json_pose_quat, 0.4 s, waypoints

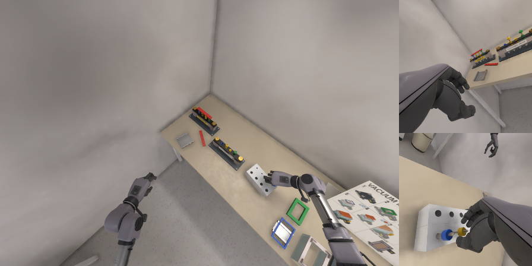R 358 -438 113, 31 -3 -95, 10 99 0, 31, tips 15 24 125, 23 70 126, 5 70 125, -11 40 66, -27 37 60. L 324 255 208, 33 -9 -94, -91 24 -34, 38, tips 15 -20 125, 23 -73 125, 5 -73 125, -11 -40 66, -27 -37 59. Base. Head 0 62. Camera 224 0 968, 47 0 -88, 0 -100 0
{"right": {"position": [0.358, -0.438, 0.113], "rotation": [0.158, 0.052, 0.986, -0.007], "gripper": 0.031, "thumb": [0.015, 0.024, 0.125], "index": [0.023, 0.070, 0.126], "middle": [0.005, 0.070, 0.125], "ring": [-0.011, 0.040, 0.066], "little": [-0.027, 0.037, 0.060]}, "left": {"position": [0.324, 0.255, 0.208], "rotation": [0.106, -0.599, 0.782, -0.137], "gripper": 0.038, "thumb": [0.015, -0.020, 0.125], "index": [0.023, -0.073, 0.125], "middle": [0.005, -0.073, 0.125], "ring": [-0.011, -0.040, 0.066], "little": [-0.027, -0.037, 0.059]}, "base": [0.000, 0.000, 0.000], "head": [-0.001, 1.081]}

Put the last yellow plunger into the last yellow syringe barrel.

{"right": {"position": [0.360, -0.438, 0.105], "rotation": [0.158, 0.048, 0.986, -0.008], "gripper": 0.030, "middle": [0.005, 0.069, 0.125], "ring": [-0.012, 0.040, 0.066], "little": [-0.027, 0.038, 0.059]}, "left": {"rotation": [0.104, -0.594, 0.786, -0.136], "index": [0.022, -0.073, 0.125]}}
